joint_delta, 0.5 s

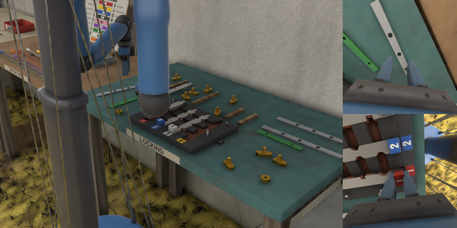R joints -53 -17 121 1 -104 -37, 224 -21 58, -1 0 -100, -100 0 1, 22. L joints 19 -5 116 0 -111 -65, 379 320 90, 0 0 -100, 71 70 0, 37. Torso joints 787. Base. Camera -714 -1145 769, 61 65 -44, 73 -69 0

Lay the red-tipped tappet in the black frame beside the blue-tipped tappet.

R466483497468543527478 L500500500500500500500 B500500500
